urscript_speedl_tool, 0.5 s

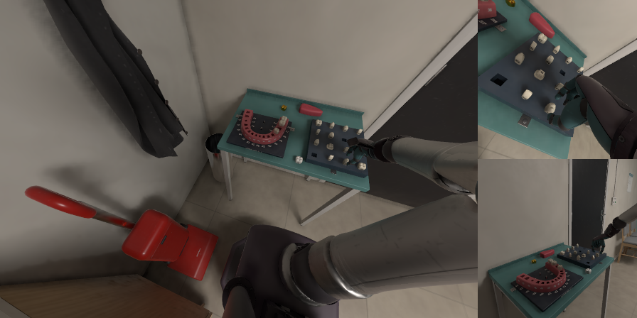R 461 551 373, -1 100 0, 33 0 94, 19, tips 15 23 124, 15 72 126, 6 43 74, -10 40 66, -21 39 60. Base. Camera 1416, 0 83 56, 100 0 0

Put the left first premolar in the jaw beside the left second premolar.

speedl(in_tool([-0.001, 0.000, 0.020, 0.00, 0.00, 0.00]), a=5)
rq_move(204)
set_thumb([0.000, 0.000, 0.000])
set_index([0.000, 0.000, 0.000])
set_middle([0.000, 0.000, 0.000])
set_ring([0.000, 0.000, 0.000])
set_little([0.000, 0.000, 0.000])
set_base([0.000, 0.000, 0.000])
